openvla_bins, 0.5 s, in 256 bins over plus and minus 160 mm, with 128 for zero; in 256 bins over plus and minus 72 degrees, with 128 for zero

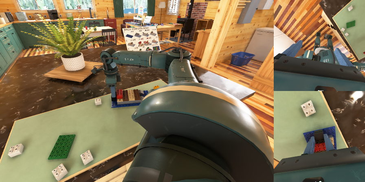R -128 11 675, -1 82 58, -13 -57 81, 31. L -326 39 -107, 0 82 58, 44 -52 73, 110. Base. Head -64 35. Camera 458, 0 -82 -57

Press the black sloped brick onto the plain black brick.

128 137 134 128 128 128 0 128 128 128 128 128 128 255 128 128 128 128 128
